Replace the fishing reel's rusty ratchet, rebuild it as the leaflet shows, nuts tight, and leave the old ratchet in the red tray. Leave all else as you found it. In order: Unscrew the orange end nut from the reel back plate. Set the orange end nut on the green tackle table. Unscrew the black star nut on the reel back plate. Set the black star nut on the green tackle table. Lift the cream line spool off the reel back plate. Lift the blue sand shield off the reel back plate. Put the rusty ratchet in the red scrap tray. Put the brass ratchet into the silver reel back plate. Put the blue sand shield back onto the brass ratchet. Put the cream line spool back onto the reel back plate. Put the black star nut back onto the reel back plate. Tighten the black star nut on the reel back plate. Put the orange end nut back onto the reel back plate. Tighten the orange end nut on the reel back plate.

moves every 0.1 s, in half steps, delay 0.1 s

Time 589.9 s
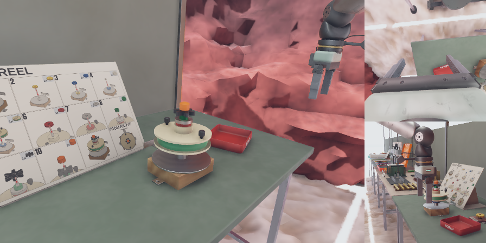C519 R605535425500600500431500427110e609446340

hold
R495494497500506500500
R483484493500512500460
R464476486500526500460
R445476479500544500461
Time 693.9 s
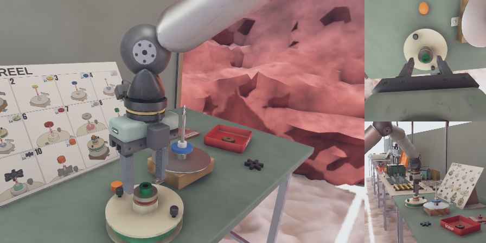C519 R485566339500600500571500570059e563462342

R500542500
R500530500
R499518502
R500508500
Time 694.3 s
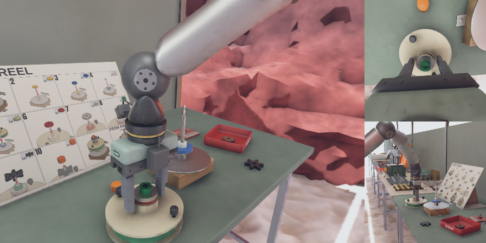C519 R486574339500600500571500570059e561465343

hold
hold
hold
R500500500500500500460
R500500500500500500460
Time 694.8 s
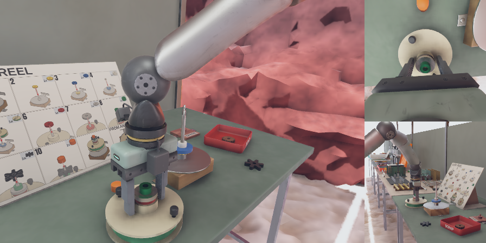C519 R485574339500600500571500570059e560465343

R500500500500500500460
R500500500500500500490
R500498500500500500490
R500488500500500500490
R500472500
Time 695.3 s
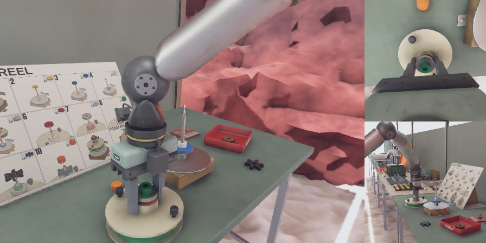C519 R486574339500600500571500570045e561465343

R500448500
R500428500
R500418500
R500418504
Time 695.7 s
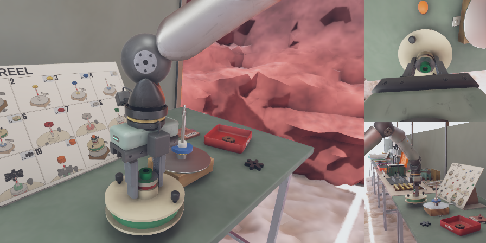C519 R486562339500600500571500570045e566459340

R506418517500502500500
R510418534500506500500
R520418558500512500500
R526418578500518500500
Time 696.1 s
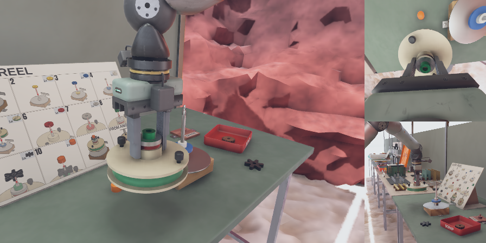C519 R487544345500600500574500568045e573453338

R533420591500520500500
R534424596500520500500
R536442597500520500500
R534462596500520500500
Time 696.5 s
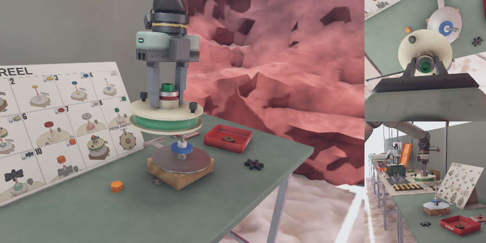C519 R495527365500600500583500556045e580451340

R530480587501520498500
R526494575501516498500
R517504549502510501500
R511508529502506501500
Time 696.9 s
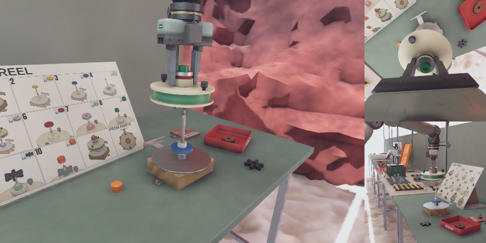C519 R501524383500600500590500544045e582453344

R505512512500504500500
R501514503
R500508500
hold
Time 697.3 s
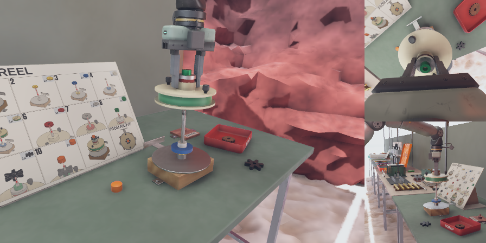C519 R502527385500600500591500542045e582454345

hold
hold
R499506497
R500514500
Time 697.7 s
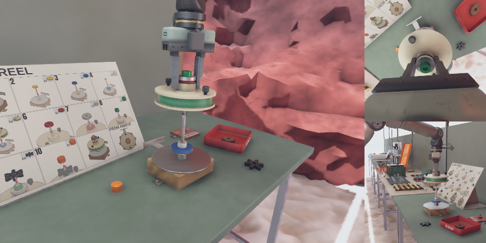C519 R502527385500600500591500542045e582455345

R500520500
R500522500
R500522500
R500518500
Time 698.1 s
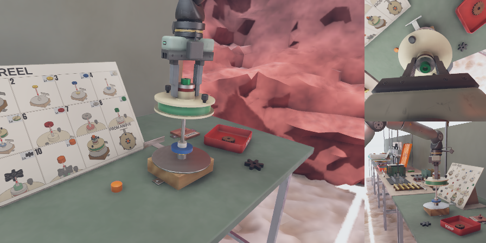C519 R502533386500600500591500542045e581456347

R501516498
R500512500
R502506501
hold
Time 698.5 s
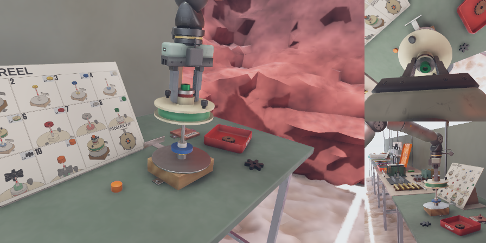C519 R502535385500600500591500542045e581456347

hold
R502504504
R504500505
R502500501e503504506
R496500495
R495498497
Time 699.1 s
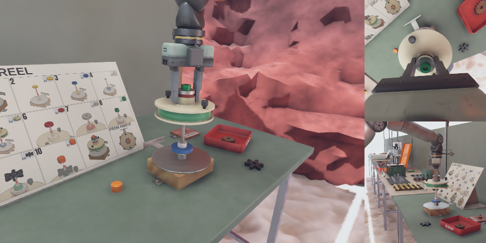C519 R502535386500600500591500542045e582457348

R496496502
R502496501
R506496497
R504498498
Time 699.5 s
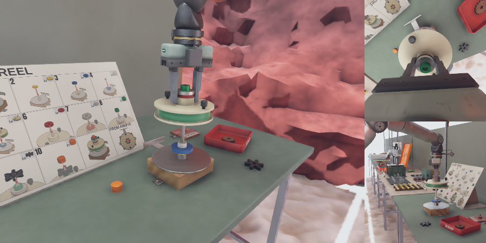C519 R502535385500600500591500542045e582456348

R500502500
R497502501
hold
R500498500
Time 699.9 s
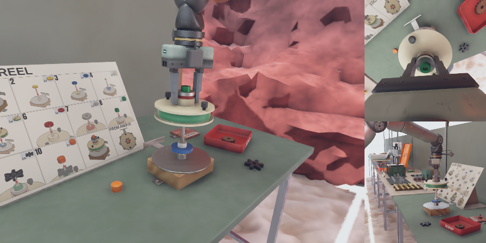C519 R502536385500600500591500542045e582457348

hold
R500500500
R500510500
R501524498
R501544498
